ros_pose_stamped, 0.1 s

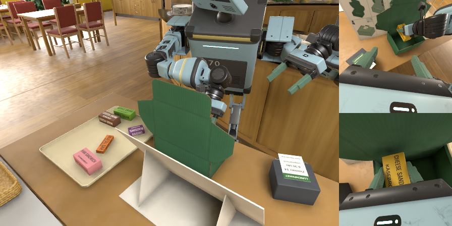R 625 26 927, 65 -18 -74, -27 -96 -1, 56. L 497 262 1090, 48 -61 -63, -78 -62 0, 91. Base. Camera 1250 176 1419, -77 -33 -54, -37 93 -3
right_pose: {position: {x: 0.6248, y: 0.0260, z: 0.9273}, orientation: {x: 0.925, y: -0.129, z: 0.356, w: 0.046}}
right_gripper: {position: 0.0562}
left_pose: {position: {x: 0.4972, y: 0.2624, z: 1.0901}, orientation: {x: 0.813, y: -0.394, z: 0.387, w: 0.187}}
left_gripper: {position: 0.0910}
base: {forward: 0.0000, left: 0.0000, turn_left: 0.000}

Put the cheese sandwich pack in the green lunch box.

right_pose: {position: {x: 0.6302, y: 0.0231, z: 0.9126}, orientation: {x: 0.925, y: -0.129, z: 0.355, w: 0.046}}
right_gripper: {position: 0.0538}
left_pose: {position: {x: 0.4969, y: 0.2625, z: 1.0903}, orientation: {x: 0.813, y: -0.394, z: 0.387, w: 0.187}}
base: {forward: 0.0002, left: 0.0002, turn_left: 0.000}
